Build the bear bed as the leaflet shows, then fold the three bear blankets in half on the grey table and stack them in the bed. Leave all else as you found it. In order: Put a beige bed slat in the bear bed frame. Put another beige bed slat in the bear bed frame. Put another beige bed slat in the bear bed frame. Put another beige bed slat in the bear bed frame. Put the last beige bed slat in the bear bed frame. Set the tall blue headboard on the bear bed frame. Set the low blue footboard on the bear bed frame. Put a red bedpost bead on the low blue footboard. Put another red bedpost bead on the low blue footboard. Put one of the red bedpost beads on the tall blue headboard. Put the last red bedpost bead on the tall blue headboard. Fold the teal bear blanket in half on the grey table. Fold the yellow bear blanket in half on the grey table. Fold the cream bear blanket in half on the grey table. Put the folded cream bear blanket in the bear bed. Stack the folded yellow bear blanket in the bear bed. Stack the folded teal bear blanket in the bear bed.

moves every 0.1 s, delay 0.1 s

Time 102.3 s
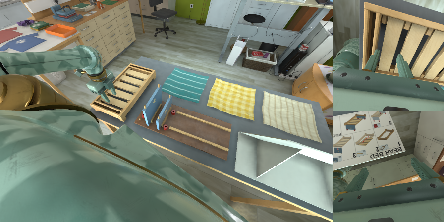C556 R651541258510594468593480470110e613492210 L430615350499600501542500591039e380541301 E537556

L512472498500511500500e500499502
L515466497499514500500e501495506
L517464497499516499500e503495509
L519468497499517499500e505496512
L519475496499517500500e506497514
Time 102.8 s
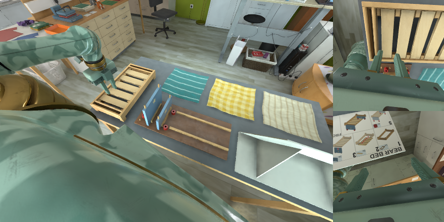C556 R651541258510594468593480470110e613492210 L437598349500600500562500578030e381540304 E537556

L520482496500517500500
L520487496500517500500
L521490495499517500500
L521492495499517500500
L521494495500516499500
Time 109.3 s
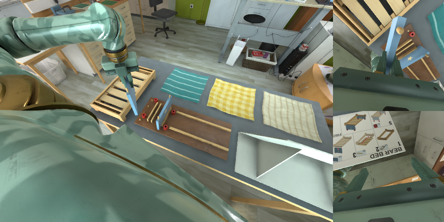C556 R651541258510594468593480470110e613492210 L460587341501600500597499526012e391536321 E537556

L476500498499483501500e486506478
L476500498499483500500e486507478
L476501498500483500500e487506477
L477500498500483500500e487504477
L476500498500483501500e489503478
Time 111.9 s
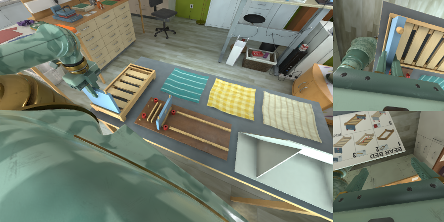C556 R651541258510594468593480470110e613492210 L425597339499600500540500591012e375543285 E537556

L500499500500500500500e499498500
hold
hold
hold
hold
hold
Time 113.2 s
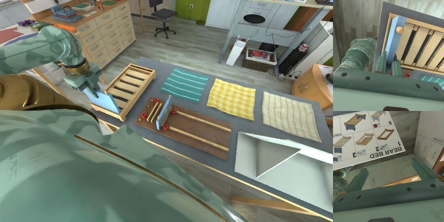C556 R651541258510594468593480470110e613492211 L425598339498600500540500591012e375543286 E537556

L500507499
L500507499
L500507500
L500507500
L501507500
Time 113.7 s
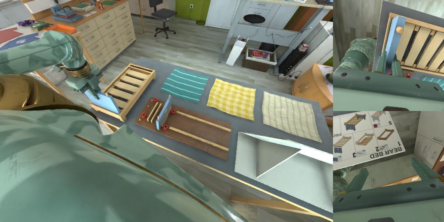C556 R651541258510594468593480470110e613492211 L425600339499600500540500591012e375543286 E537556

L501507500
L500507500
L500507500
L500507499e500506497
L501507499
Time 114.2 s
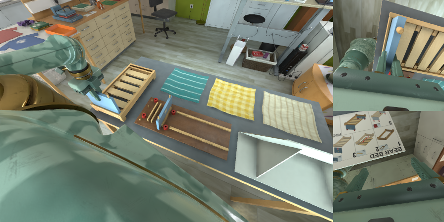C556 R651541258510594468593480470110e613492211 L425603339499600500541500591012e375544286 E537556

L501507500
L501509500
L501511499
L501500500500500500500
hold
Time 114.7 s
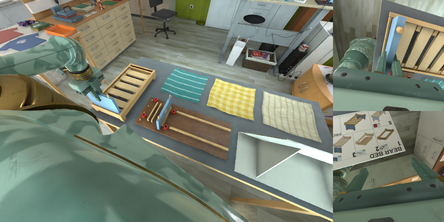C556 R651542258510594468593480470110e613493211 L425604339499600500541500591012e376545286 E537556

hold
hold
hold
hold
L501501500
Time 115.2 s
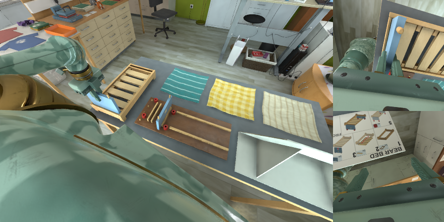C556 R651541258510594468593480470110e613492210 L425603339499600500541500591012e376544286 E537556

L501503499
L501506499
L501509499
L501510500
L501511500
hold
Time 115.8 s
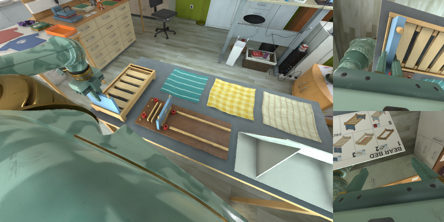C556 R651542258510594468593480470110e613493211 L425604339499600501541500591012e375544286 E537556

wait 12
L501509500
L501507500
L501505500
L501504500
L501502499
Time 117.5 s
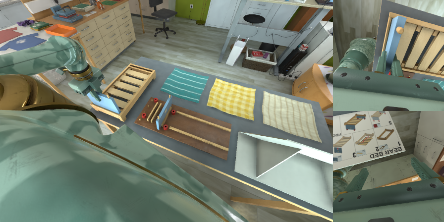C556 R651541258510594468593480470110e613492211 L425603339499600500541500591012e375543286 E537556

L501501499
hold
hold
hold
L501500500
L501499500
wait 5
L501498499
L501497499
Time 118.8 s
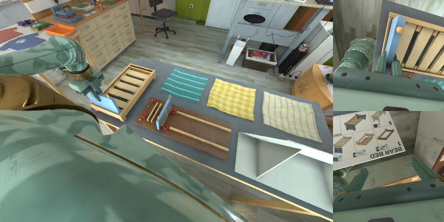C556 R651541258510594468593480470110e613492210 L425603339499600500541500591012e376543286 E537556

hold
L500498500
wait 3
L500499500
L500500500
L500500500
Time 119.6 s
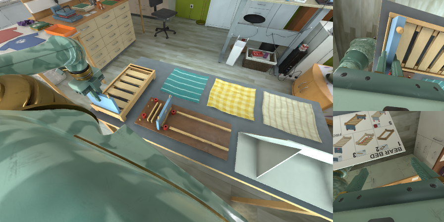C556 R651541258510594468593480470110e613492210 L425603339499600500541500591012e375543286 E537556

L500500500
hold
hold
L500501500500500500518
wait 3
L500498499
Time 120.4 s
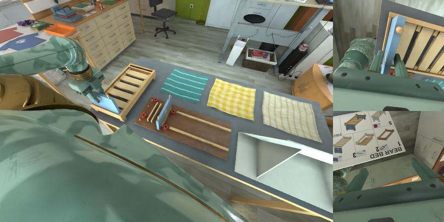C556 R651541258510594468593480470110e613492210 L425604339499600500541501591030e375543286 E537556

L500497499
L500493500
L500486500e499499499
L500479500e499498499
Re500499500 L500473500e499493500
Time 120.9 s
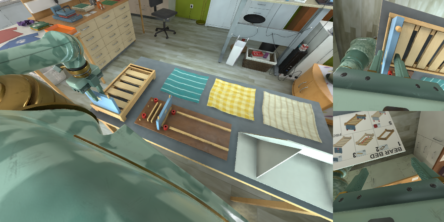C556 R651541258510594468593480470110e613493210 L425599339499600500541500591030e375543286 E537556

L500470499e500489501
L500472499e500490502
L501480500
L500491500
hold
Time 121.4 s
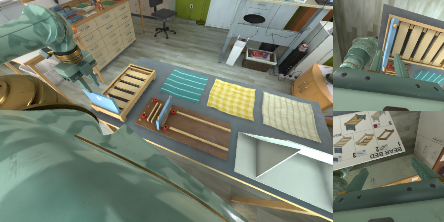C556 R651542258510594468593480470110e613493211 L425587339499600500541500591030e375539286 E537556

hold
L500499500
hold
hold
L503500500501502500500
L507499500501505500500
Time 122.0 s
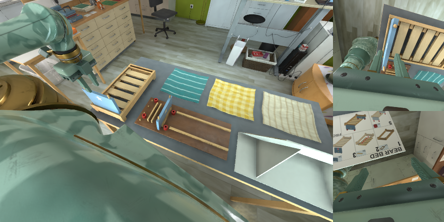C556 R651542258510594468593480470110e613493210 L425587339499600500541500591030e375538287 E537556

L513498500500508500500
L519497501500511500500
L525497501500515499500e506502522
L528497501500517499500
L529497500500517500500
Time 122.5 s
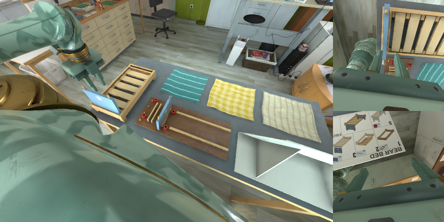C556 R651542258510594468593480470110e613493210 L435586339499600501559500581030e378538296 E537556

L529497500500517500500
L529498500500518499500
L528499499500517499500
L528500498500517500500
L528501498500518500500
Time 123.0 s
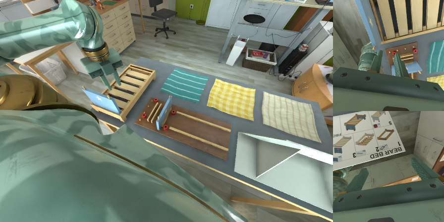C556 R651542258510594468593480470110e613493210 L449585339500600501580500561030e383536308 E537556

L528502498500517499500
L528503497500517499500
L527504496500517500500
L527505496500517500500
L527506495500517499500
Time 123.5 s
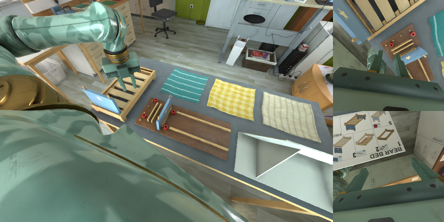C556 R651542258510594468593480470110e614493210 L464586338500600501595500531030e393535323 E537556

L527506495500517499500
L527505495500518500500
L527505496500518500500
L527505496500517500500
L527506496500517500500
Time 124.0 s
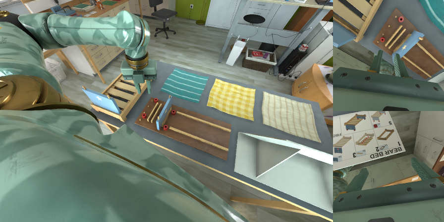C556 R651542258510594468593480470110e613493210 L479590335500600501600500499030e406535335 E537556

L527507495500517499500
L527509496500517499500
L526517496500517500500
L523525496500515500500e526510511
L514531498500509500500
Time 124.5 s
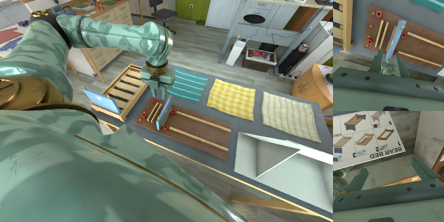C556 R651542258510594468593480470110e613493210 L494595333500600500594500467030e422538344 E537556

L505531500
L500524499
L498515499501500499500
L499507500
hold
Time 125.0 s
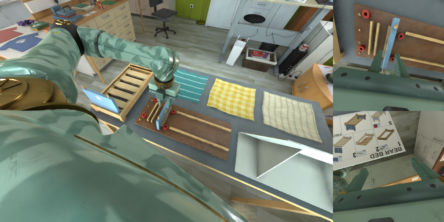C556 R651541258510594468593480470110e613492210 L498608332500600500591500459030e427543345 E537556

hold
hold
L500501500
L500505500
L500510500499500500500
L500514499
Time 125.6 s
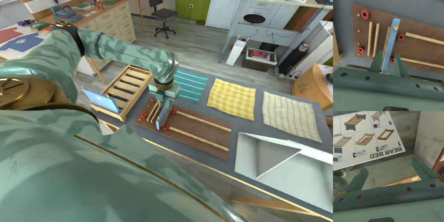C556 R651541258510594468593480470110e613492210 L498610332500600501591500459030e427544345 E537556

L500516500
L499516500
L499516499
L499515499
L500512500
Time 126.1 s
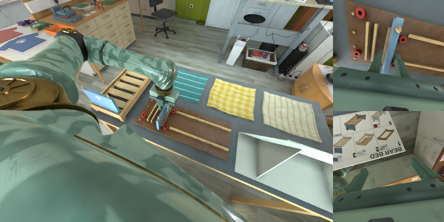C556 R651541258510594468593480470110e613492210 L498618332500600500591500459030e427548345 E537556

L500507500
L500503500
hold
hold
hold
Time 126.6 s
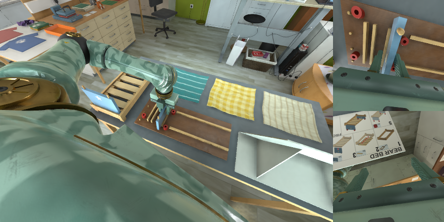C556 R651541258510594468593480470110e613492210 L498622332500600500591500459030e428550344 E537556

L499499499500500500470
hold
L500500500
L500500500
hold
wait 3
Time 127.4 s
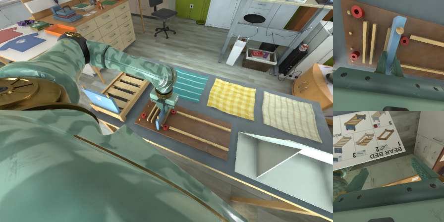C556 R651541258510594468593480470110e613492210 L498622332500600500591500459012e427550344 E537556

L500496500
L500490500
L500480500
L500472501500499500500
L498470509500494500500
L496472519500489500500
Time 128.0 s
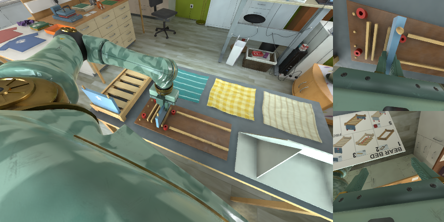C556 R651541258510594468593480470110e613492210 L498613333500600500592499461012e426545345 E537556

L495477527500486500500
L494482530500484500500
L494484531500483500500
L493485532500483500500
L491487532500483500500
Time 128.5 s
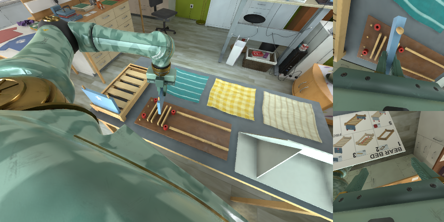C556 R651541258510594468593480470110e613492210 L495603346500600500599499485012e422540344 E537556

L490489531501483500500
L489491532501482500500
L487494532500483501500
L485496532500483501500
L483497532501483500500
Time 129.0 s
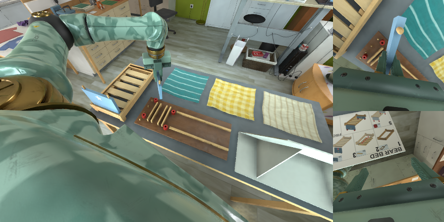C556 R651541258510594468593480470110e613492210 L489598366500600499598500520012e420537343 E537556

L482499532501483500500
L481500532501483500500
L481501532501483500500
L481500532501483500500
L481500532500483500500
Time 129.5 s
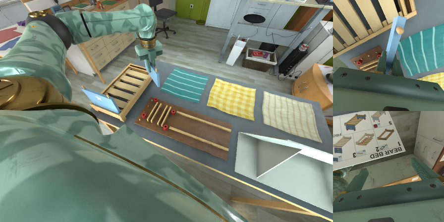C556 R651541258510594468593480470110e613492210 L480598382500600500588500548012e419537342 E537556

L481501532500483500500
L481501531501483500500
L481500532501483500500
L481500532501483500500
L481501532501483500500
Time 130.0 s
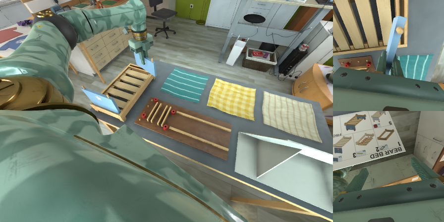C556 R651541258510594468593480470110e613492210 L469598400500600499568500574012e423538344 E537556

L481501532501483501500
L482503531501484501500
L487511522501488500500
L492519513501493500500
L496518506501497501500
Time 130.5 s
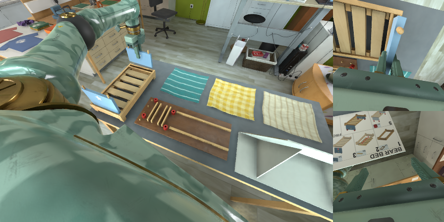C556 R651541258510594468593480470110e613492210 L460601416500600500543500590012e434540348 E537556

L500511502
L501505500500500500500
hold
hold
L500499499
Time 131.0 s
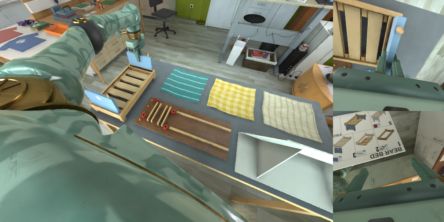C556 R651541258510594468593480470110e613492210 L459607417500600500541500591012e438543348 E537556

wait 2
L499500499
L499501498
L499501499
L499502499
L500502499
